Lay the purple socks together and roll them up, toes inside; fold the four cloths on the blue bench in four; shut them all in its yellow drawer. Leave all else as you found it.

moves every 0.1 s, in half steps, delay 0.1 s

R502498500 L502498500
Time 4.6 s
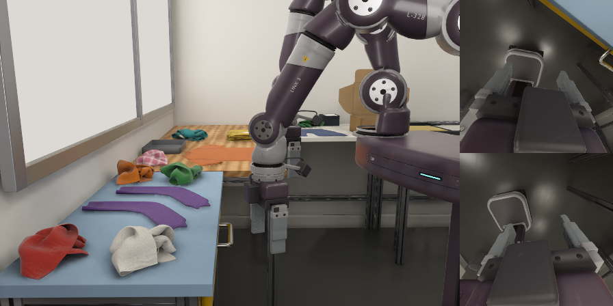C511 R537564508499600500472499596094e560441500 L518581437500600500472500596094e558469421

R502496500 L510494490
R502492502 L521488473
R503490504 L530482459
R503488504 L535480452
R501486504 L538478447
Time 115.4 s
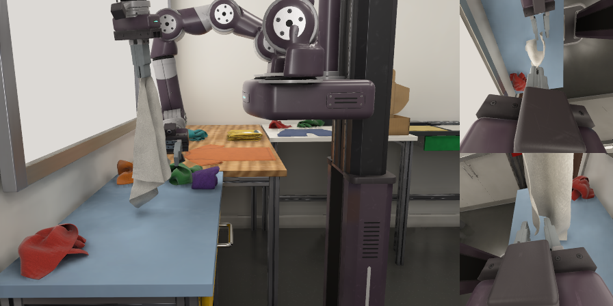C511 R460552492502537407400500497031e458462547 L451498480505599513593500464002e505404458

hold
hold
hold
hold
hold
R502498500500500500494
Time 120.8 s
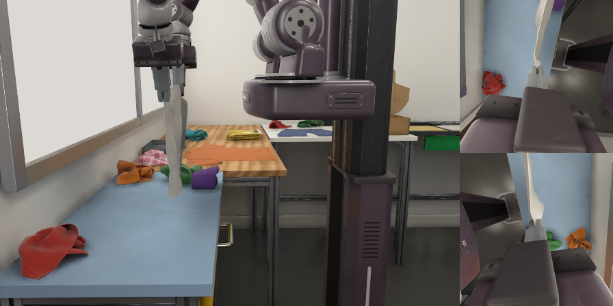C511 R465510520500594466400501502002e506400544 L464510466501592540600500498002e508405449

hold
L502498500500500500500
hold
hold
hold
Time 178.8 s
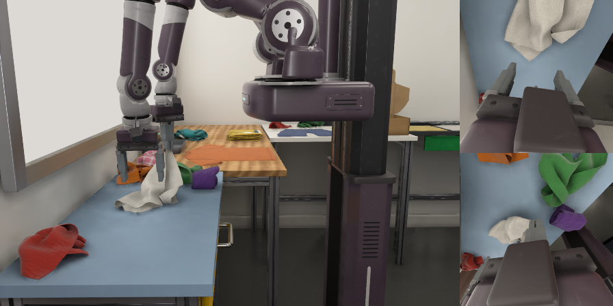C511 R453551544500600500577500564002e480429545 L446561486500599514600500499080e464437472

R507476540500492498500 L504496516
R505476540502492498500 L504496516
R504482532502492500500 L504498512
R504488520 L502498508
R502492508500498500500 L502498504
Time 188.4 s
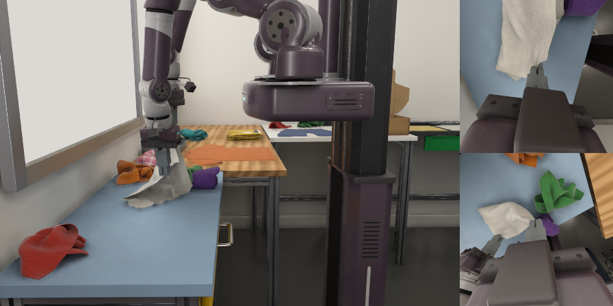C511 R455539550500600500547500588002e488420548 L456560506503598519598501481002e471437486

R508464476500516500500 L508446468502494498500
R508464478500516500500 L508444468502494498500
R508464478500518500500 L507444466502496500500
R510466478500518498500 L509446466502494500500
R510466476500516498500 L509446466502494498500
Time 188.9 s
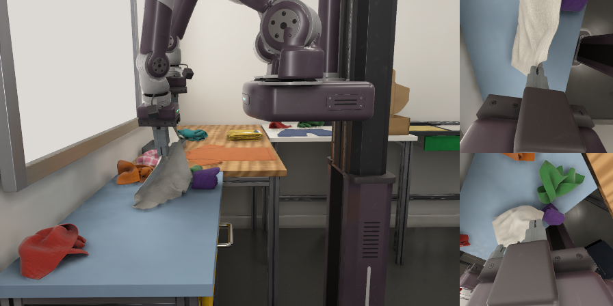C511 R456530545500600500560500580002e493415546 L457546499502598522599501486002e475426478

R510466476500516500500 L507448464502496498500
R512468474500518500500 L509450462502496498500
R512470472500518500500 L511450460502496500500
R512472470498518500500 L511450460502494500500
R514472470498518500500 L511452460502494498500
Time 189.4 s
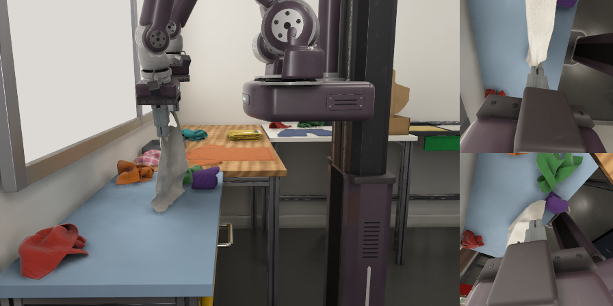C511 R459522538500600501572500569002e501410543 L459532488501597524600501490002e483414467

R512472472500516500500 L513452460502496498500
R512472472500516498500 L511450460502496498500
R512472470500518500500 L509450458502496498500
R514472472500518500500 L511452458500496498500
R514472472500516500500 L511452460500494500500
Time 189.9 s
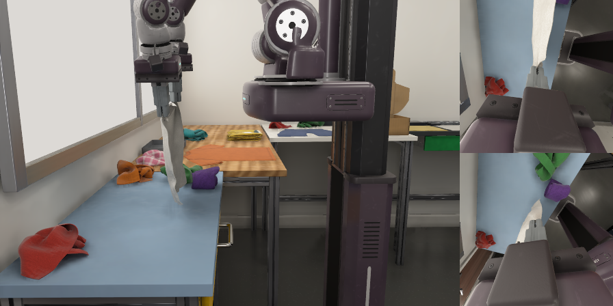C511 R462514529500600501584500555002e508406540 L461518476501596527600501495002e497403456

R514472474498516500500 L511454464
R512478478498514500500 L510462470502498498500
R506486486500510500500 L508474478502498498500
R504492494 L504486490
hold
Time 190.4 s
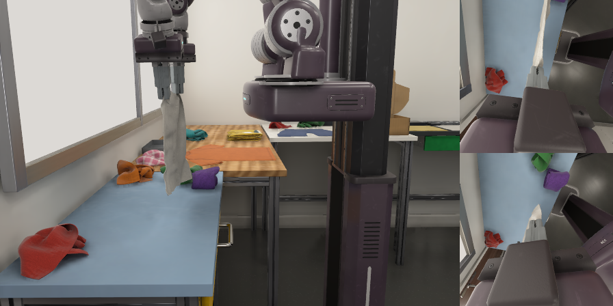C511 R464509524500600500589500546002e512404539 L463509469500596529600500498002e506400452

L500498500498500500500
R500500502
hold
hold
hold
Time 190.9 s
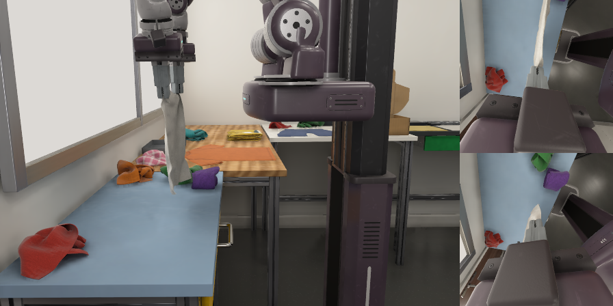C511 R464509524500600500589500546002e512404539 L463509469500596528600500498002e506400452

hold
hold
hold
hold
hold
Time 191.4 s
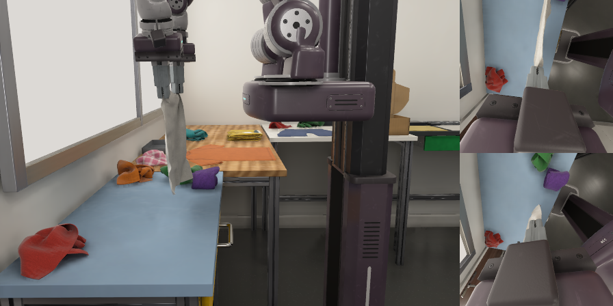C511 R464509524500600500589500546002e512404539 L463509469500596528600500498002e506400452

hold
hold
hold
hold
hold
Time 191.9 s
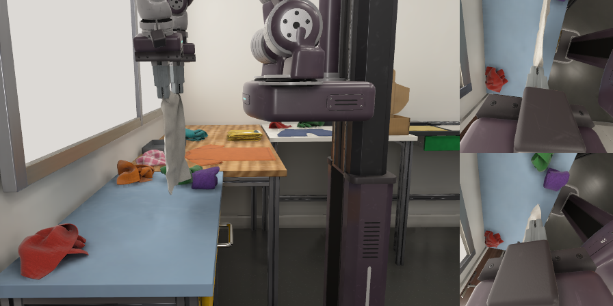C511 R464509524500600500589500546002e512404539 L463509469500596528600500498002e506400452

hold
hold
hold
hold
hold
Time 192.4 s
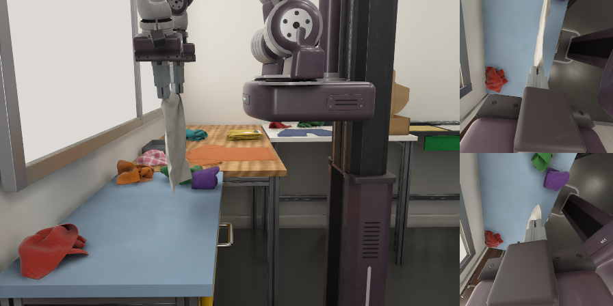C511 R464509524500600500589500546002e512404539 L463509469500596528600500498002e506400452

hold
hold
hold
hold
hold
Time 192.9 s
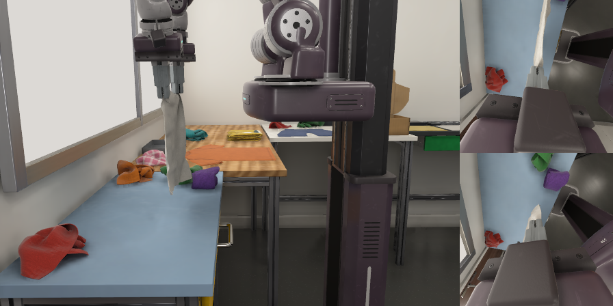C511 R464509524500600500589500546002e512404539 L463509469500596528600500498002e506400452

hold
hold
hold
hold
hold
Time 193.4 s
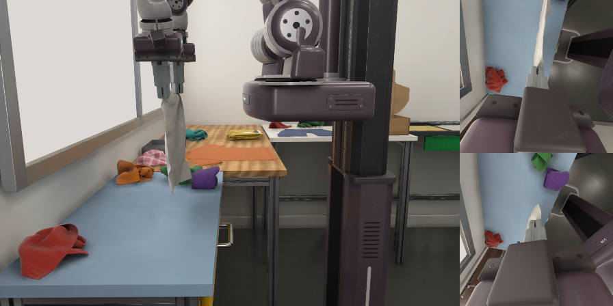C511 R464509524500600500589500546002e512404539 L463509469500596528600500498002e506400452

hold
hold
R508514500 L506514500500500504500
R514530498 L510530500500500508500
R516542496 L514544500500500510500
R512550496 L514552500500498512500e474516500
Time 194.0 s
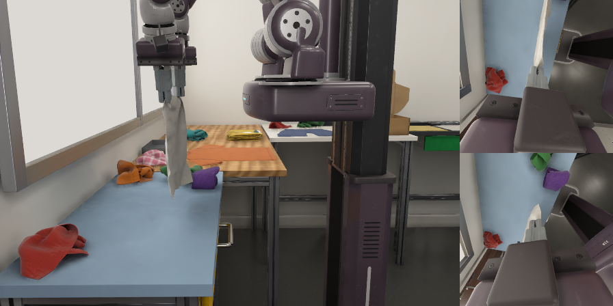C511 R466514523500600500589500546002e510406538 L464514469497596528600504498002e503401452

R492550498 L502554500500498512500
R472544500 L484552498498500510500
R460540501 L466548499498500508500
R454538501500498500500 L456542501498500508500
R452536501 L452538501
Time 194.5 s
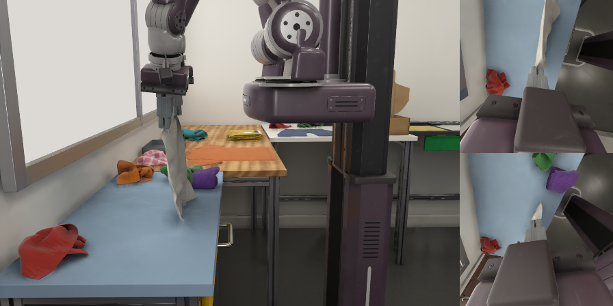C511 R461525523501600500589499546002e500412535 L462527469490596528599511498002e492407452

R454536501500498502500 L452536501498498506500
R456536501500496502500 L452536501498498508500
R456536503 L454536501
R454534503498498502500 L452536503500500506500
R452534501 L448536503500500508500
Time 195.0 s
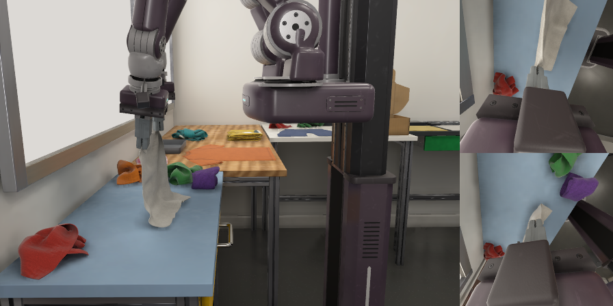C511 R448536523501600501588499548002e486422533 L449538469486595526599515498002e479417453

R452534501500498502500 L448534501
R454534501 L448534501498498506500
R454534501500498502500 L448534501498498508500
R452534503 L448534501
R452534503500498502500 L448534501500500506500
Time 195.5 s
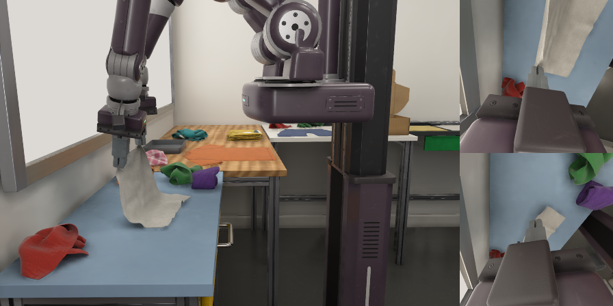C511 R433547523501600500587499550002e473435533 L433550470481595525598520499002e467431454

R454532501 L450534501500500506500
R464524501500498502500 L460526501498500506500
R476516500 L472516500
R490506500 L486504502500498504500
L498500502
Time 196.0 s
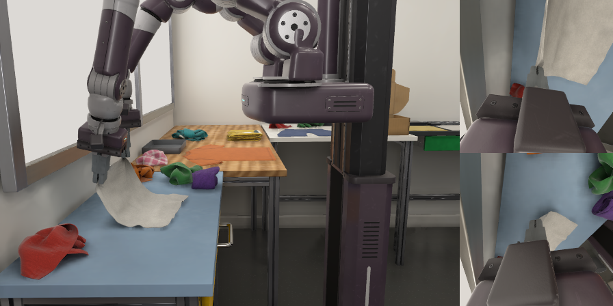C511 R424554523501600500586499551002e468443532 L423557470478594524597523498002e462438454

hold
hold
hold
hold
R500498502 L502498502
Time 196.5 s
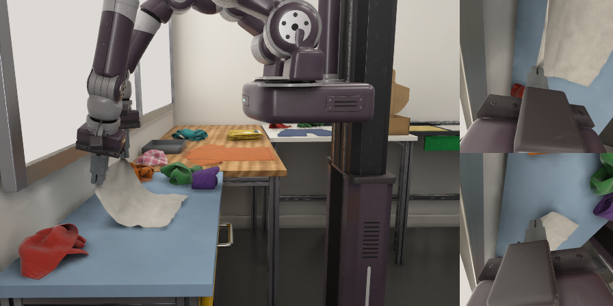C511 R424554523500600500586500551002e467444532 L423558470477594525597524499002e462439454

L502496504
hold
hold
L502500500
hold
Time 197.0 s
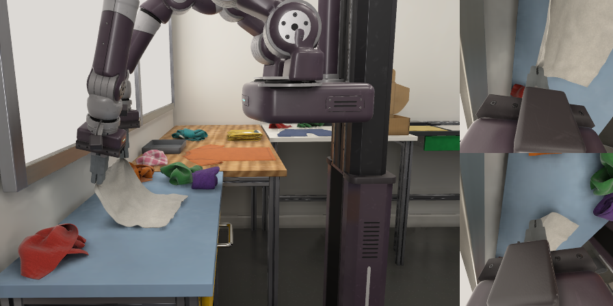C511 R423554524500600500586500551002e467444533 L422557470477594525597524499002e462439454

L502498500
hold
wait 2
R518500500 L514500498498502494500
R534502495500498500500 L528502496496504488500
R548502493 L542504491496504484500
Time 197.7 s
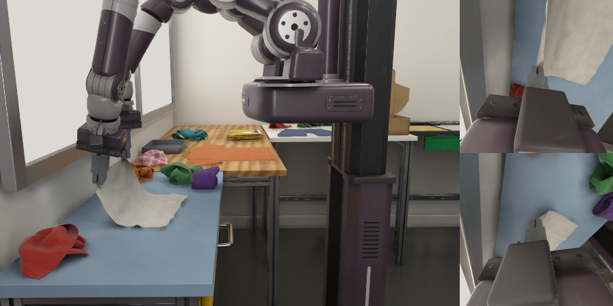C511 R427555523500600500586500552002e469442532 L425558470481595524598520497002e462438454

R556502491500498500500 L550508489494504482500
R560506491 L552512489494504482500
R560510491500496500500 L550514491494504486500
R558516493 L548516493494504488500
R558520495500496500500 L546518493494504490500
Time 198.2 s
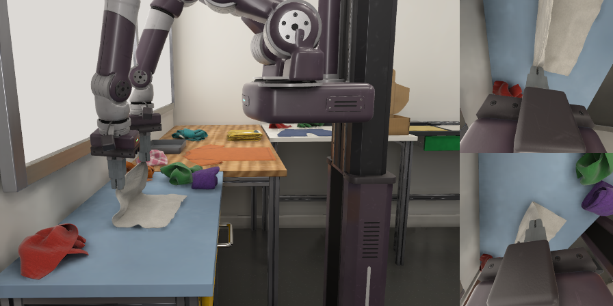C511 R442558521500600500584500554002e474439529 L437561467496598519600506493002e461438455

R556524495 L544522493494502490500
R552526493498496500500 L542526493496502492500
R550530493 L538528495496502496500
R546534495500498498500 L534530495498502498500
R542540495500498500500 L532532496498502500500
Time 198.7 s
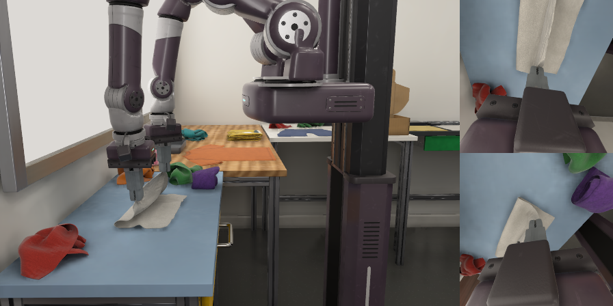C511 R455566519500600500583500556002e475442526 L447569465502599515600500491002e459444456

R538542495500498500500 L528532498
R532532498500498500500 L524524498498502502500
R522522498 L518516498
R512510500 L510508500
R504502500 L504502500
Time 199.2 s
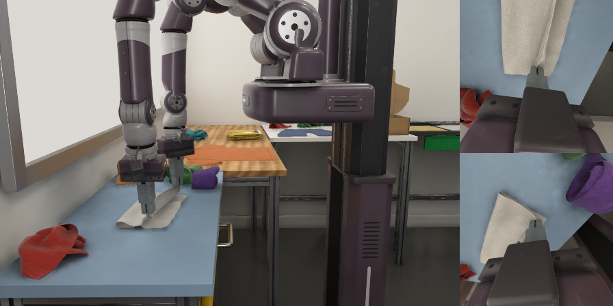C511 R462574518500600500582500557002e474448523 L452575465501599514599500489002e461449456

hold
hold
hold
R506502500 L504498502500500492500
R510504498 L510498502500500484500
R510506498e508508498 L514502502500500480500e484504500
